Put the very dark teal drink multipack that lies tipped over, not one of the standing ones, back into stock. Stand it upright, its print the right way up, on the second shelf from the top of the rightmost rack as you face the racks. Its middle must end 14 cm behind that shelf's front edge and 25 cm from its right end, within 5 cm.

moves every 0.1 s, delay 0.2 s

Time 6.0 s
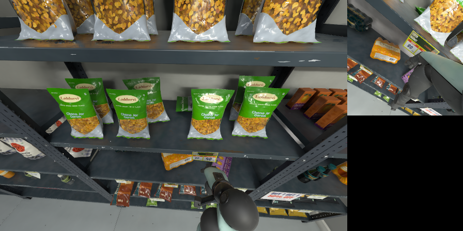C542 R535633293500600500506500600096t515488623i526605624m505606625r484606622l460602603e513645221 E504541

hold
R493501499501501499500
R482502497503502498500
R470503493506502498500
R461501491509502498500
R456499488511501499500
R455497486512500500500
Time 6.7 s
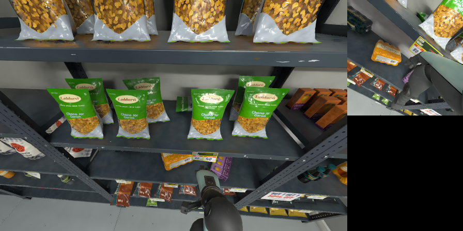C542 R525634291503600507508493599096t515488623i526605624m505606625r484606622l460602603e509648215 E504541

R461495487510500501500
R470495489508499502500
R482496493505499501500
R493499497502500501500
hold
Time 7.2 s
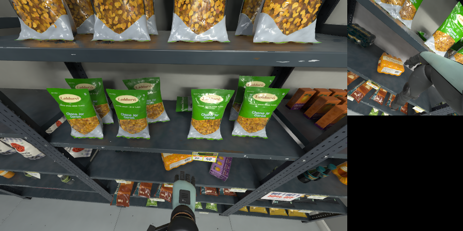C542 R505632285503597525508475596096t515488623i526605624m505606625r484606622l460602603e500655197 E504541

R500500500
hold
R500501500
R500504500e500503500
R500507500e500507501
R500509500e500510501
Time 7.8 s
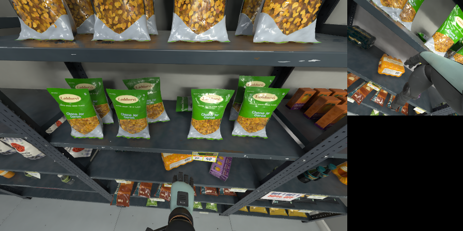C542 R504632284502597526509474596096t515488623i526605624m505606625r484606622l460602603e500655195 E504541

R500512500e500513501
R500516500e500516501
R500519500e500519501
R500521500e500520499
R500524500e500521496
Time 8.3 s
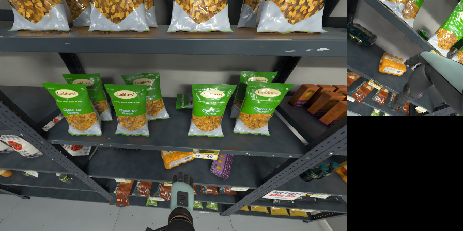C542 R504632284502597526509474596096t515488623i526605624m505606625r484606622l460602603e500655195 E504541

R500525500e499521495
R500523500e500521497
R500520500e500520500
R500519500e500520501
R500519500e500520501
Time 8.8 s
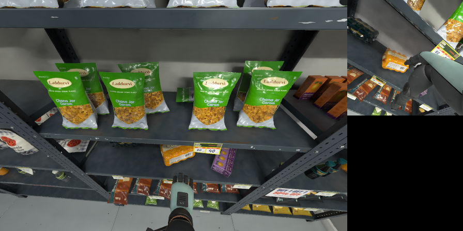C542 R504633284502597526509474596096t515488623i526605624m505606625r484606622l460602603e500655194 E504541

R500520500e500520500
R500520500e500520500
R500520500e500520501
R500520500e500520500
R500519500e500519500
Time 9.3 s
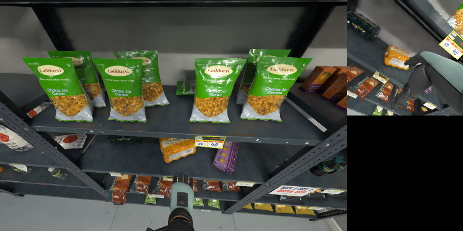C542 R504633284502597526509474596096t515488623i526605624m505606625r484606622l460602603e500655194 E504541

R500519500e500519500
R500519500e500519501
R500521500e500520499
R500520500e500520500
R500519500e500520501
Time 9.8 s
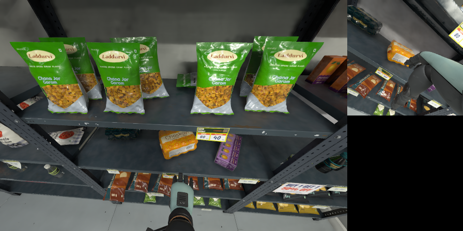C542 R504633284502597526509474596096t515488623i526605624m505606625r484606622l460602603e500655194 E504541

R500519500e500520501
R500519500e500520501
R500521500e500520499
R500521500e500520499
R500520499e500520501
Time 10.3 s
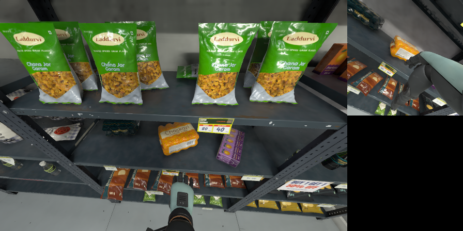C542 R504633284502597526509474596096t515488623i526605624m505606625r484606622l460602603e500655194 E504541

R500520500e500520501
R500520501e500520501
R500520500e500520500
R500519500e500520501
R500520500e500520500
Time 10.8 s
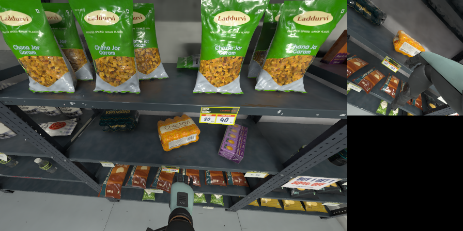C542 R504633285502597526509474596096t515488623i526605624m505606625r484606622l460602603e500655194 E504541

R500521500e500520499
R500521500e500520500
R500520500e500520501
R500520500e500520500
R500519500e500520501
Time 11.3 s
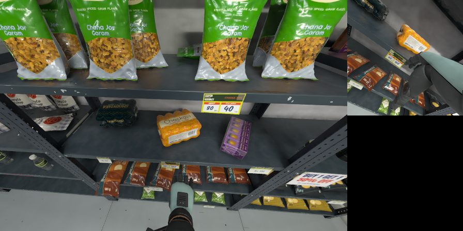C542 R504633285502597526509474596096t515488623i526605624m505606625r484606622l460602603e500655194 E504541

R500520500e500520500
R500520500e500520500
R500520500e500520500
R500520500e500520500
R500519500e500520500
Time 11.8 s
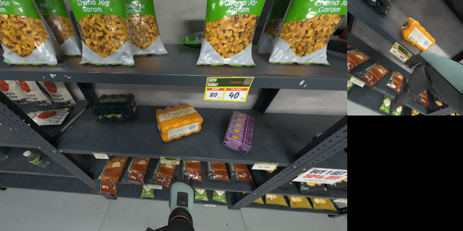C542 R504633285502597526509474596096t515488623i526605624m505606625r484606622l460602603e500655194 E504541

R500518500e500519502
R500516500e500519504
R500512500e501517506
R500509500e500512504
R500506500e500507501
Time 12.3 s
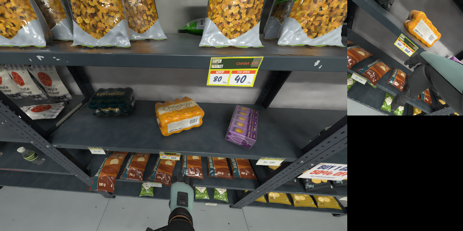C542 R504633284502597526509474596096t515488623i526605624m505606625r484606622l460602603e500655195 E504541

hold
hold
hold
hold
E499495
E493477
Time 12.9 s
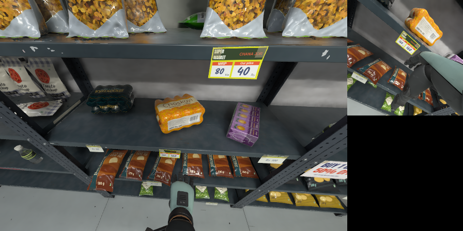C542 R504631284502597526509474596096t515488623i526605624m505606625r484606622l460602603e500655196 E504541

E487456
E484447
E488458
hold
hold
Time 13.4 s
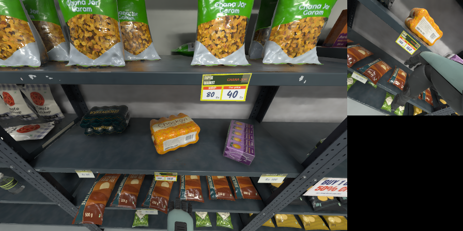C532 R501635283501597526504474597096t515488623i526605624m505606625r484606622l460602603e502659194 E501531

hold
hold
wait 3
B500504500
B500512500
B500521500
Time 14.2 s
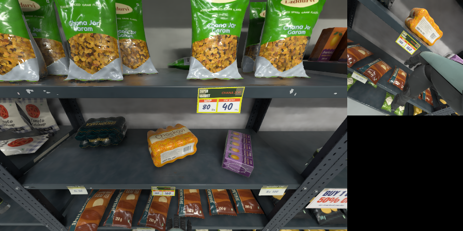C529 R500637283500597526502474597096t515488623i526605624m505606625r484606622l460602603e502660194 E500528

B500531500
B500540500
B500547500
B500554500
B500559500
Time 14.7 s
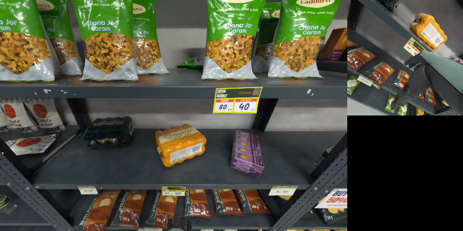C529 R500637283500597526502474597096t515488623i526605624m505606625r484606622l460602603e502660194 E500528

B500562499
B500565499
B500566500
B500566500
B500564500
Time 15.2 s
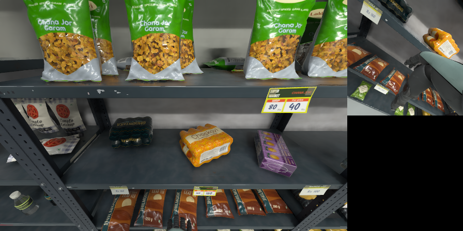C529 R500637283500597526502474597096t515488623i526605624m505606625r484606622l460602603e502660194 E500528

B500562500
B500557500
B500551500
B500544500
B500536499
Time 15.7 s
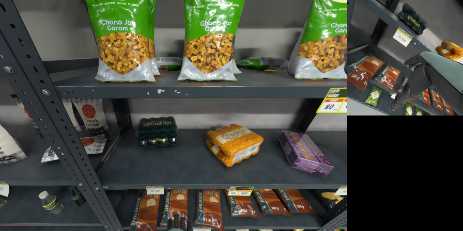C529 R500637283500597526502474597096t515488623i526605624m505606625r484606622l460602603e502660194 E500528

B500528499
B500519500
B500509501
hold
hold
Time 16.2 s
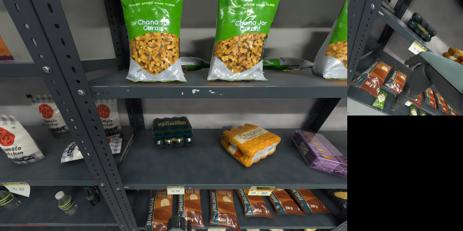C529 R500637283500597526502474597096t515488623i526605624m505606625r484606622l460602603e502660194 E500528

hold
hold
hold
hold
Rt501500500i500501500
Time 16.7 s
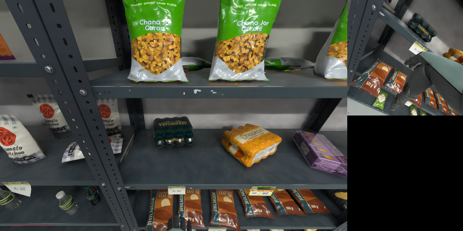C529 R500637283500597526502474597096t515488623i526605624m505606625r484606622l460602603e502660194 E500528

Rt520512503i501507497m500504500r500501500
Rt550542495i502517492m500514497r499509497l499502499
Rt559572477i504532479m500534488r498516494l498509494
Rt535589458i503530478m500534485r497530483l497515488
Rt495580455m500529482l496516486
Rr498516488l497511489
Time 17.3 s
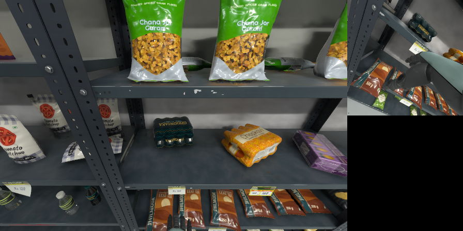C529 R500637283500597526502474597084t563523620i528621617m505622622r483614619l460605602e502660194 E500528

Ri501505495m500509491r499508492
Rt490507497r499507492
Rt495503499i499496504m500492507l499502497
Ri499491509m500488511
Ri499489510m500488511r500501499
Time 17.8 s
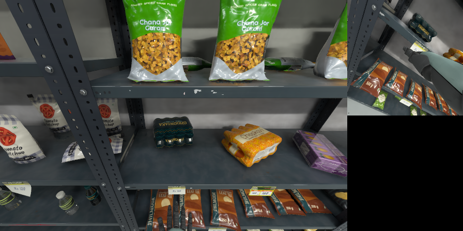C529 R500637283500597526502474597029t558603575i530640601m505652603r480642601l456619589e502660194 E500528

Ri499488509m500487509
Ri499488508m500487509
Ri499487508m500486508
Ri499487507m500486507
Ri499487506m500486506
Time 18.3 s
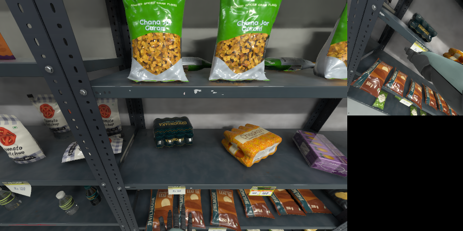C529 R500637283500597526502474597010t556604574i528625614m505634618r480645597l456619589e502660194 E500528

Ri499486505m500485505
Ri499486504m500485504
Ri499486504m500485504
Ri499486503m500485503
Ri499486502m500485502
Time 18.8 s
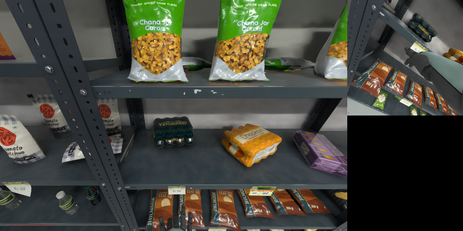C529 R500637283500597526502474597000t556604574i526604624m505611628r480645597l456619589e502660194 E500528

R499498502
R497490507502499500500i499494500m500493499
R494481514505498500500i500496499m500496499
R491471521508498500500i500496499m500496499
R489464524509497500500i500496499m500496498
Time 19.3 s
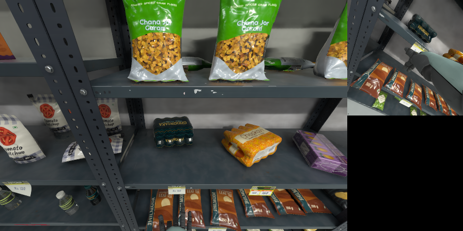C529 R499635284500596527501473596000t555604574i524586627m505592631r480645597l456619589e502660196 E500528

R488461523509497500500m500496498
R487459522510497500500m500496498
R487459520510497500500m500496498
R487459518509497501500m500496498
R487457516509497501500m500496498
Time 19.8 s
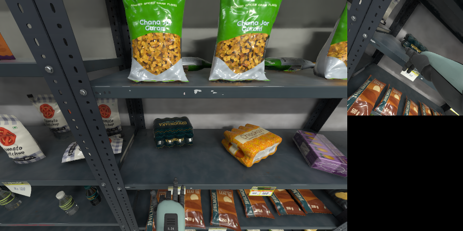C529 R494617295499591541497459591000t556604574i524581626m505586628r480645597l456619589e500654214 E500528

R486457515510497500500m500498499
R486458514509497500500
R486459517507497501500
R487465527503497501500
R488475536498498500500
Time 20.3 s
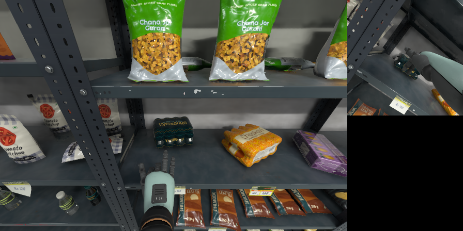C529 R485591306495582557492442581000t556604574i524581625m505581625r480645597l456619589e496644232 E500528

R491486544494499499500
R493494548491500499500
R493497550489500499500
R493498550490500499500
R492499549492500499500
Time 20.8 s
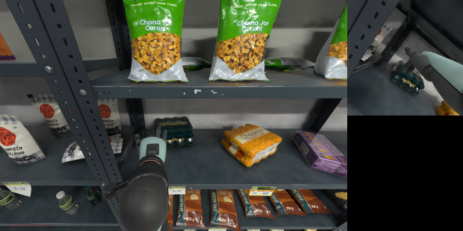C529 R479579327494585552489448585000t556604574i524581625m505581625r480645597l456619589e493627249 E500528

R491501548494500499500
R489502548498499500500
R488502548
R487503547502499500500
R487503547504499500500
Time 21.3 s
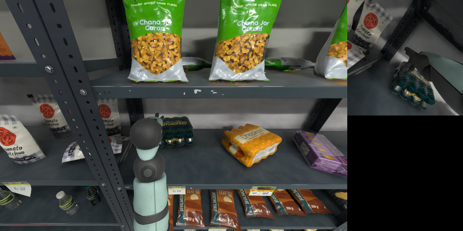C529 R474579354495592539487461591000t556604574i524580625m505581625r480645597l456620589e490608261 E500528

R487504547504499501500
R488504544504499501500
R491503537
R492502526503500500500
R496502513
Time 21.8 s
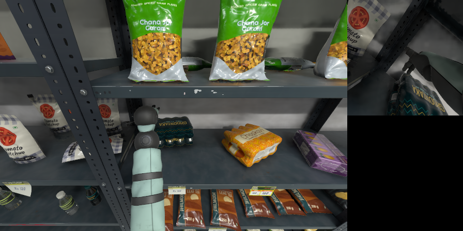C529 R466580379493590542486457589000t556604574i524580625m505581625r480645597l456620588e488592266 E500528

R499502504
hold
hold
R495508498500499500500
R491516497
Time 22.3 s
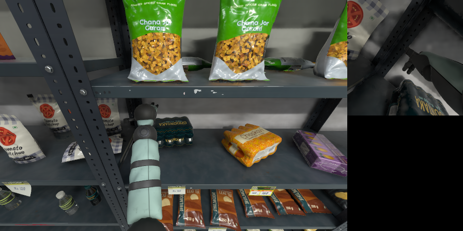C529 R464580386493589545486455588000t556604574i524580625m505581625r480645597l456620588e487585268 E500528

R492525497500499500500
R496531499
R502531501
R506525502
R513515505500502501500
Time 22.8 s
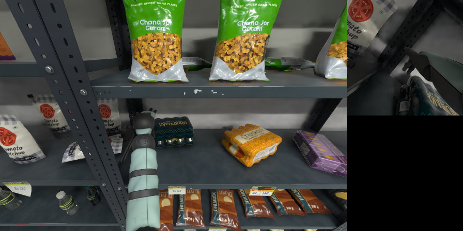C529 R461590385493589545484455588000t556604574i524580625m505581625r480645597l456620588e486593266 E500528

R520506506500503501500
R522501506501503500500
R522500505501503500500
R526500505500504500500
R527499504500504500500m500497499
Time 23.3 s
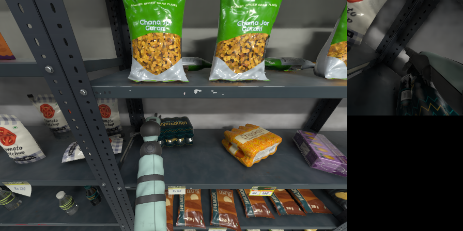C529 R467598388493589545487454588000t556604574i524580625m505581626r480645597l456620588e489596265 E500528

R525499502500504500500m500493498
R522499500500504501500m500490497
R520499500500504501500m500488497
R517497500m500487497
R507486500m500489498
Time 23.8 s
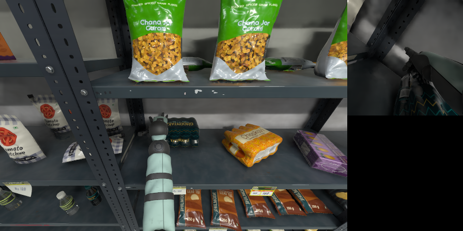C529 R477598390495589545490455588000t556604574i524580625m505582625r480645597l456620588e494595266 E500528

R499474499501501500500m500492500
R495463500m500500502
R497463501m500508503
R511472504500502501500m500509501
R528484507500504501500
